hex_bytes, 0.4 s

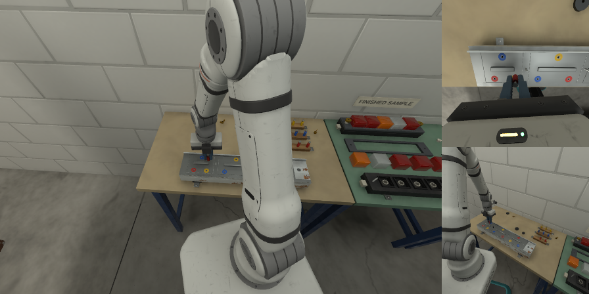R -51 620 442, 1 100 0, 100 -1 3, 12. Base. Head -15 52. Camera 747, 0 78 62, 100 0 0

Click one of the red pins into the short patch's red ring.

71757A89E7EC7FE904FEE800800800800800
